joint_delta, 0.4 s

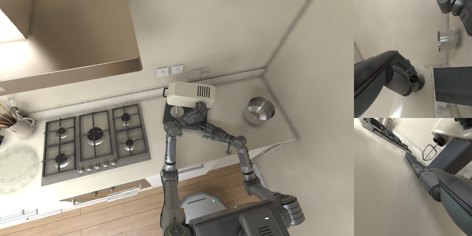R joints 14 9 113 39 -74 -27, 621 -155 -23, 27 24 -93, 71 61 36, 34, tips 66 123 89, 32 167 120, 5 183 121, -21 173 116, -47 145 103. L joints 44 0 96 68 -62 -96, 744 -62 287, 79 -56 -25, 43 80 -43, 21, tips 18 -37 148, 25 -76 149, 5 -76 150, -15 -70 145, -33 -72 130. Torso joints 769. Camera 219 249 1303, 43 -13 -89, -25 -97 2

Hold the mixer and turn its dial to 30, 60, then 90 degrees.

R503500498497494501498t500500500i500503495m501496504r500500500l500502498 L540501510418393459485t501477492i499515495m500510496r500499500l500500500
